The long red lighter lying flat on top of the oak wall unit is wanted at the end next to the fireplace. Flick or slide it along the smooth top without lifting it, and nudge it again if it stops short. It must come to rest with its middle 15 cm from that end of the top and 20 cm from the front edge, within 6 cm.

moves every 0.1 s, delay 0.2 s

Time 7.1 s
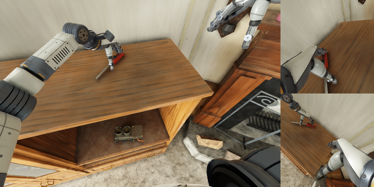C553 R566544338482598490449500586096t515488623i521606624m504606625r487607622l472604602e605534271 L471588372523597505473512405096t515512623i521394624m504394625r487393622l472396602e425555285

Le498501499
Lm500503501
L500508500m499504502
Lm499504502
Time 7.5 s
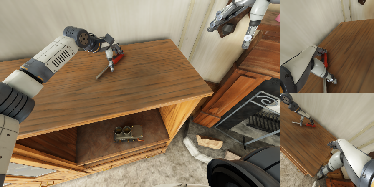C553 R566544338482598490449500586096t515488623i521606624m504606625r487607622l472604602e605534272 L471589372524597508473514405096t515512623i521394624m505391624r488393622l472396602e424556285

L501508499m499504502
L506507498m499505502
L514505498
L525505496m500506502
L535505494
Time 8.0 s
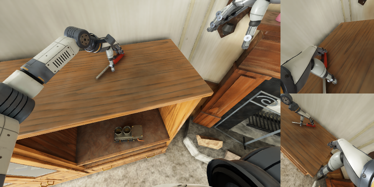C553 R566544338482598490449500586096t515488623i521606624m504606625r487607622l472604602e605534272 L473589371524597508473515405096t515512623i521394624m503391625r488393622l472396602e425556285

L544506493m501507502
L550506493e525496509
L553506492
L553506492m501507502
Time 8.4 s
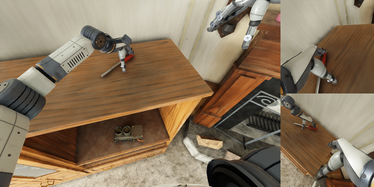C553 R566544338482598490449500586096t515488623i521606624m504606625r487607622l472604602e605534272 L488589370524597508473514405096t515512623i521394624m503392625r488393622l472396602e429555287

L554506492497501500500m501507501e535494508
L554506492e537486507
L553506492m502507501e540484505
L551503493m500499500
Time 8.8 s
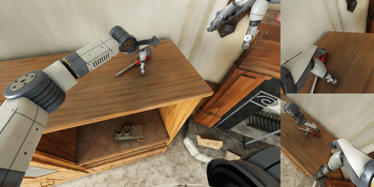C553 R566544338482598490449500586096t515488623i521606624m504606625r487607622l472604602e605534272 L510589367524597507473514405096t515512623i521394624m504395626r488393621l472396602e442553291

L545500494m500495499
L536499495
L525499496
L515500498
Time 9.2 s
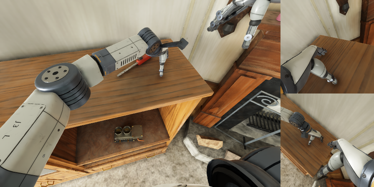C553 R566544338482598489449500586096t515488623i521606624m504606625r487607622l472604602e605534271 L530590364523597505472512405096t515512623i521394624m504396626r488393622l472396602e459548292

L507500500
L502500500
hold
hold
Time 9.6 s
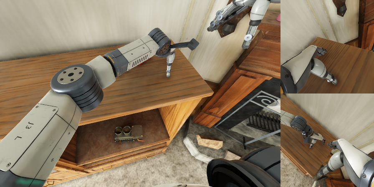C553 R566544338482598490449500586096t515488623i521606624m504606625r487607622l472604602e605534271 L536590363523597505472512405096t515512623i521394624m504394625r488393622l472396602e467548290

L499493500
L498485499
L493476496
R499500500 L486469492
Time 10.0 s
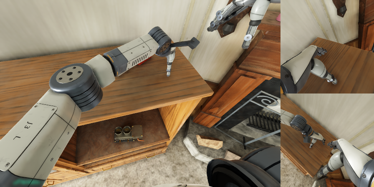C553 R566544338482598490449500586096t515488623i521606624m504606625r487607622l472604602e605534271 L535587362523597505472512405096t515512623i521394624m504394625r488393622l472396602e466547291

R494503503 L475466486e461475502
R488506507500501499500 L466468479e450471499
R481510511501502498500 L458474474e445477495
R474514514502502497500 L456481472e445486490
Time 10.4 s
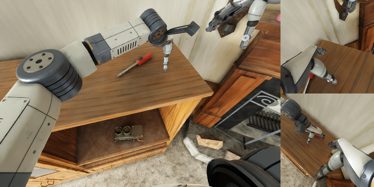C553 R564546340483598489450500586096t515488623i521606624m504606625r487607622l472604602e604533272 L525573357523597506473512405096t515512623i521394624m504394625r488393622l472396602e451537292

R466519519502502497500 L454486472e447491486
R461521522502503497500 L454489472e449499483
R459523523502503496500e485486521 L453492471e451504479
R459523523502503496500 L453495471
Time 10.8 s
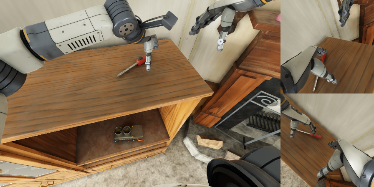C553 R550553348487599492453501588096t515488623i521606624m504606625r487607622l472604602e601528277 L506566345523597506473513405096t515512623i521394624m504394625r488393622l472396602e428533286

R460524523502503497500 L453498470
R460525523503503497500 L454499471
R461527522503503497500 L459500474
R462527521503503497500 L464501478
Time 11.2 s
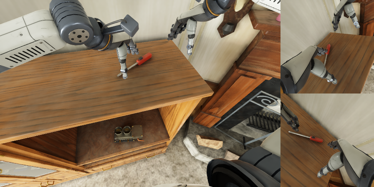C553 R536562356492600494456501590096t515488623i521606624m504606625r487607622l472604602e594523285 L489565333524597506473513405096t515512623i521394624m504394625r488393622l472396602e413535278

R466527519502503497500 L473502484
R470525517502502497500 L481501489e486501482
R477523514502502497500 L489501493e492497488
R483519510502502498500 L494500496e495499493
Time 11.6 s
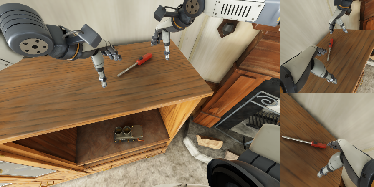C553 R519575366497600498460501592096t515488623i521606624m504606625r487607622l472604602e578518298 L474565325524597506472512405096t515512623i521394624m504394625r488393622l472396602e399537263

R489514507 L498500498
R493510505501501500500
R496506503501501499500
R498503501 L500500500
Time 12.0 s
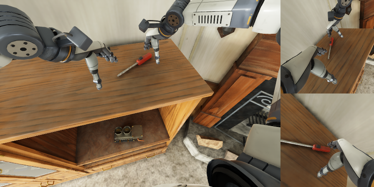C553 R514581369500600499462501592096t515488623i521606624m504606625r487607622l472604602e571519303 L472565323523597505472512405096t515512623i521394624m504394625r488393622l472396602e397537262

hold
hold
hold
R503506498
R505513496
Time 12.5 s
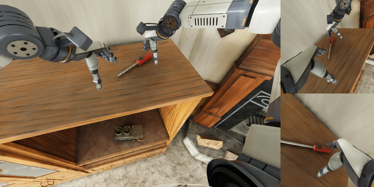C553 R513582370500600500462500593096t515488623i521606624m504606625r487607622l472604602e571519303 L472565323523597505472512405096t515512623i521394624m504394625r488393622l472396602e397537262

R504515497
R501513499
R501510499
R501507498
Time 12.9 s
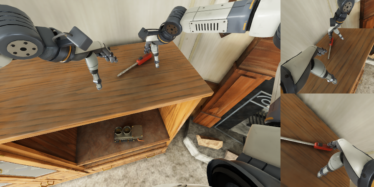C553 R514587369500600500462500593096t515488623i521606624m504606625r487607622l472604602e572520303 L472565323523597505472512405096t515512623i521394624m504394625r488393622l472396602e397537262

R501506498
hold
hold
R510505500e508506498
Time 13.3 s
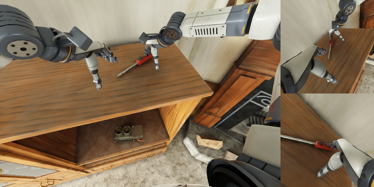C553 R514588369500600501462499593096t515488623i521606624m504608625r487607622l472604602e572521303 L472565323523597505472512405096t515512623i521394624m504394625r488393622l472396602e397537262

R522505500m501498501
R539505500e523505488
R552504500m499496502e527501482
R557504500m498495502e527500479
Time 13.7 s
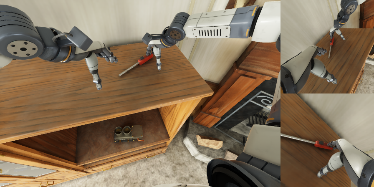C553 R520589369499600502462498592096t515488623i521606624m505609624r487607622l472604602e579522300 L472565323523597505472512405096t515512623i521394624m504394625r488393622l472396602e398537262

R553504500498501499500m498494502
R541504499m498494501
R528504499m498494501
R515504499
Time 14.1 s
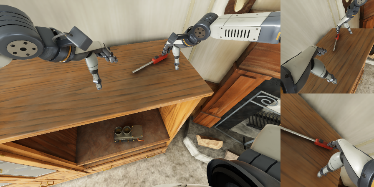C553 R541589369499600502462498592096t515488623i521606624m505608625r487607622l472604602e589524292 L472565323523597505472512405096t515512623i521394624m504394625r488393622l472396602e397537262

R506504499m498495501
hold
Rm499495501
R502503499
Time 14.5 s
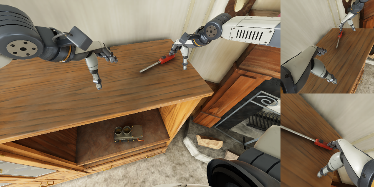C553 R546589368499600501462498592096t515488623i521606624m504607625r487607622l472604602e591525291 L472565323523597505472512405096t515512623i521394624m504394625r488393622l472396602e398537262

R502497499
R502490499
R500477499m500498501
R499468497m501503500
R499466494m501504499
